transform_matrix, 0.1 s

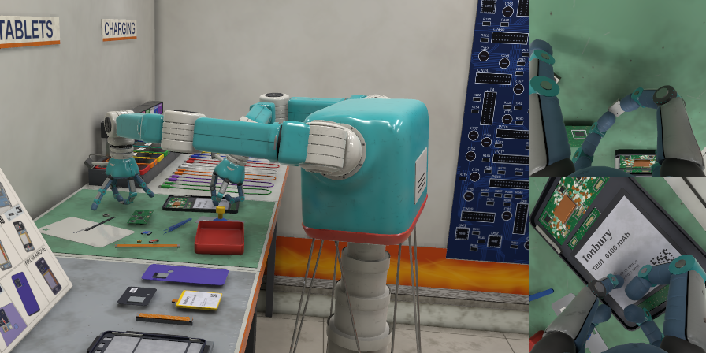R 409 53 820, 35 13 -93, -87 -31 -37, 5, tips 0 1 123, 19 0 91, 0 19 91, -19 0 91. L 626 177 818, -1 0 -100, 92 -39 -1, 13, tips 0 13 111, 87 0 116, 0 -13 111, -89 0 114. Base. Camera -283 1464 1303, 35 -90 -25, -93 -38 4
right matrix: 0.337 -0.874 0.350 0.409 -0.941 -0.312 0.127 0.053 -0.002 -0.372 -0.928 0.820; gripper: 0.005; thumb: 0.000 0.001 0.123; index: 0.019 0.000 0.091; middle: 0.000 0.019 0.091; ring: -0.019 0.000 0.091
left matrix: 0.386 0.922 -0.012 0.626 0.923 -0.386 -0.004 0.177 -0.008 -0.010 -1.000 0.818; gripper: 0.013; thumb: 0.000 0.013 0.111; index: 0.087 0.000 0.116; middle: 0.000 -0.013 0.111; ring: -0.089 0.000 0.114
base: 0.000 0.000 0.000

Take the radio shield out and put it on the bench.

right matrix: 0.335 -0.882 0.332 0.408 -0.942 -0.315 0.115 0.050 0.003 -0.352 -0.936 0.804; gripper: 0.007; thumb: 0.000 -0.001 0.124; index: 0.019 0.000 0.092; middle: 0.000 0.020 0.091; ring: -0.019 0.000 0.092
left matrix: 0.339 0.941 -0.005 0.629 0.941 -0.339 0.002 0.180 0.001 -0.005 -1.000 0.809; gripper: 0.000; thumb: 0.000 0.011 0.110; index: 0.088 0.000 0.115; middle: 0.000 -0.010 0.109; ring: -0.092 0.000 0.112
